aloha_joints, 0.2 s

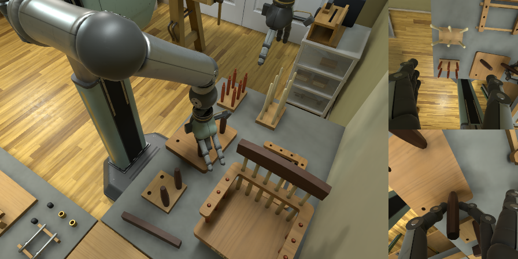R joints 106 15 -132 111 -50 2 -149, 447 -89 100, 0 0 -100, 87 -50 0, 17, tips 0 -19 145, 23 97 134, 0 16 146, -23 97 134. L joints 130 37 -126 109 -71 26 -114, 513 227 317, 0 0 -100, 0 -100 0, 126, tips 0 76 145, 23 -74 147, 0 -74 147, -23 -74 147. Torso joints 811. Base. Camera 694 -523 823, -33 52 -79, 84 54 0
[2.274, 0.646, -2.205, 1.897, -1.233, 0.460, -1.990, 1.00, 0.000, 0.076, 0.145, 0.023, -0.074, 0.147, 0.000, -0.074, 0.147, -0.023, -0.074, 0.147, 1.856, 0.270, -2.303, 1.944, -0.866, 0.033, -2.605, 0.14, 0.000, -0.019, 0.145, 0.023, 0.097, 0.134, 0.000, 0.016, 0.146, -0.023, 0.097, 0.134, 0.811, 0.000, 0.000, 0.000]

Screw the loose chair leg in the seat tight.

[2.274, 0.646, -2.205, 1.897, -1.233, 0.460, -1.989, 1.00, 0.000, 0.076, 0.145, 0.023, -0.074, 0.147, 0.000, -0.074, 0.147, -0.023, -0.074, 0.147, 1.822, 0.298, -2.258, 1.939, -0.917, 0.015, -2.304, 0.02, 0.000, 0.014, 0.126, 0.023, 0.091, 0.139, 0.000, -0.028, 0.115, -0.023, 0.091, 0.139, 0.811, 0.000, 0.000, 0.000]
